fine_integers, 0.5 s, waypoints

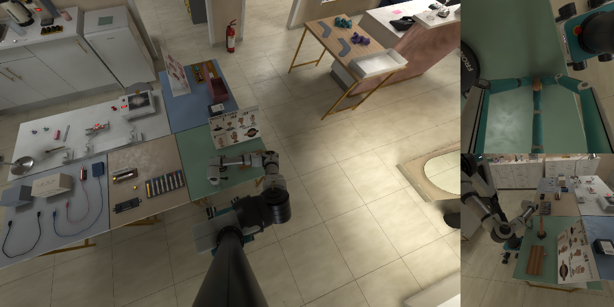R 319 -14 15, 0 0 -100, -64 77 0, 11, tips 0 -13 198, 9 6 199, -10 6 199. Base. Camera 31 -26 1234, 37 -13 -92, -34 -94 0
31853,-1374,1517,-10714,29514,34,1094,0,-1277,19826,922,561,19912,-1022,639,19907,0,0,0

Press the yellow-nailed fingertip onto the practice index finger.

32893,-1754,9033,-10714,29512,36,0,0,166,19303,-987,-589,19035,884,-531,19033,2,27,-1
